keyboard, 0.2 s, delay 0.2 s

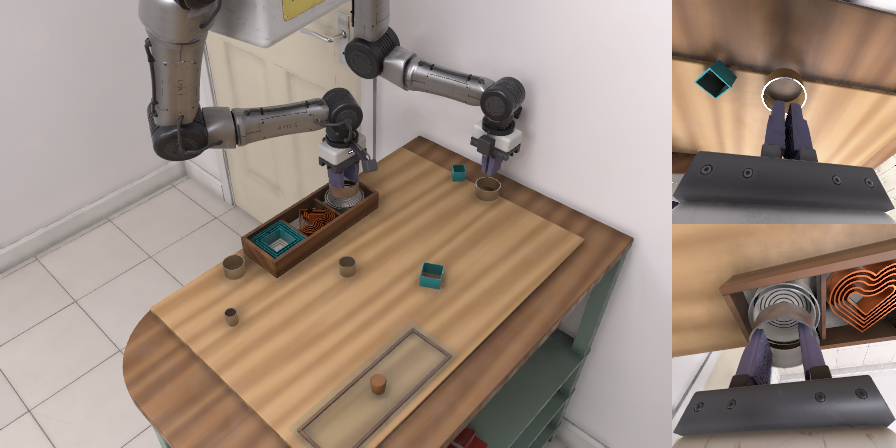R -10 829 1091, 0 100 0, -72 0 -69, 32. L 325 839 1133, 0 100 -1, 70 0 -72, 4. Base. Camera 928, -2 66 75, 100 3 0

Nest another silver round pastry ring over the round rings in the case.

R> f6 w1 z2 L> f8 z3
